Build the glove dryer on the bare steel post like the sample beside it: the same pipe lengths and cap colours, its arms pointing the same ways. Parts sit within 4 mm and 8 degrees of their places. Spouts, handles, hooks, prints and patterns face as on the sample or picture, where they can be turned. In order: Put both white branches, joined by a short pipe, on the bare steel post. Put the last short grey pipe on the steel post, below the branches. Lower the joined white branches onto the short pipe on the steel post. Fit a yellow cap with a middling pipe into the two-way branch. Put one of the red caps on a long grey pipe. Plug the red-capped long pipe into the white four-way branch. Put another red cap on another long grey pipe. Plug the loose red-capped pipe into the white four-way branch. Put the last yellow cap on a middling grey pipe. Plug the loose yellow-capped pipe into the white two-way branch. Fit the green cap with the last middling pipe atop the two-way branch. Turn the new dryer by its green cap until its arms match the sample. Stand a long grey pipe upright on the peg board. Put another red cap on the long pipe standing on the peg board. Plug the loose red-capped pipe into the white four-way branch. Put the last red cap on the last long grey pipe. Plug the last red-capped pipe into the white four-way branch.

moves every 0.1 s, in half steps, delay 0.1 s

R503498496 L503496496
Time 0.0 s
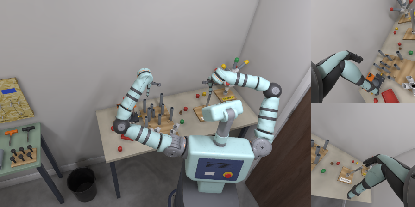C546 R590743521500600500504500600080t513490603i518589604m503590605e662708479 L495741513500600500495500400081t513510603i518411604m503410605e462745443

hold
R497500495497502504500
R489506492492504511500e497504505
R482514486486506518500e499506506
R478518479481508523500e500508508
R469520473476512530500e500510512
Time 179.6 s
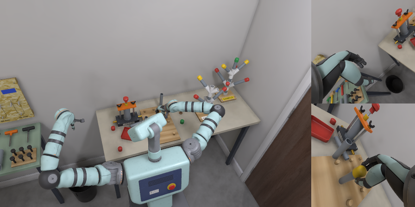C546 R518826536499600507426494568024t512523604i521563606m505556604e605768494 L390765459500600500532500405040t512487605i520434606m505435605e391748368

Rt500490501i499506500m500509501
Ri499504500
Rt500495501i499500500
Ri500498500
Ri500498500
hold
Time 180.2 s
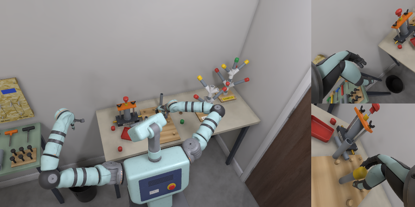C546 R518826536499600507426494568040t512513605i520566606m505565605e605768494 L390765459500600500532500405040t512487605i520434606m505435605e391748368

hold
hold
hold
R502498500
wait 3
R499496496494500499500
R497492495488500500500
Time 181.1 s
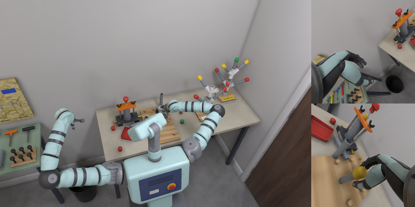C546 R518827536499600507426495568040t512513605i520566606m505565605e605768494 L390765459500600500532500405040t512487605i520434606m505435605e391748368

R497490495490500500500
R499488496494500499500t500503500i500497500m500498501
R500490498496500499500t501504499i500498499m500499500
R502492498t501511498i499495499m500496499
Rt500502500i500499500m500499500
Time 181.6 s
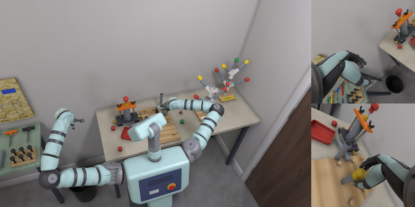C546 R517825535500600499426500568037t513515605i520564605m505564605e603767495 L390765459500600500532500405040t512487605i520434606m505435605e391748368

Rt500507499i500496500m500496499
Rt500499501i500499501m500499501
Rt500503500i500493500m500494500
Rt500497501i500495500m501491501
Ri500494500m501495500
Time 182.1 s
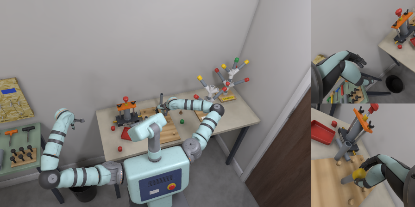C546 R518824535500600499426500568027t513520604i520559606m505560605e604767494 L390765459500600500532500405040t512487605i520434606m505435605e391748368

Rt500504499i500498499m500500499
Rt501514497i499497499m500500498
Rt501519495i499496498m499497498
Rt501516496i499494498
Rt501513497i499492498m500494498
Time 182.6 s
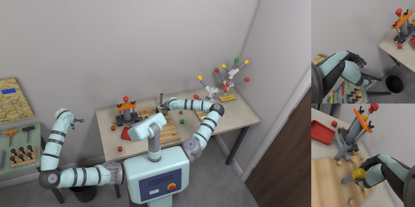C546 R518825535500600499426500568024t513522604i520559605m505558605e604767494 L390765459500600500532500405040t512487605i520434606m505435605e391748368

hold
hold
R500478498
R504460499500502500500
R518446500501506504500
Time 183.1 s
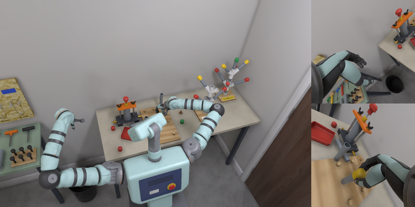C546 R518822535500600499427500568024t513521604i520558605m506558605e604766494 L390765459500600500532500405040t512487605i520434606m505435605e391748368

R535438501502512509500
R557430501504520511500
R577424503504526513500t502515496i499491498m499493498
R585422505503528517500t502517495i499490498m499492498
R585424505503530517500t502519494
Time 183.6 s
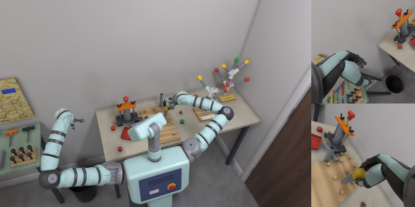C546 R531804536490599503440492579024t513521604i520558605m505558605e614761483 L390765459500600500532500405040t512487605i520434606m505435605e391748368

R585426505503528517500
R585426505501528516500i499490497m500492497
R585426505499528516500
R585426505498528518500
R587428505500528518500
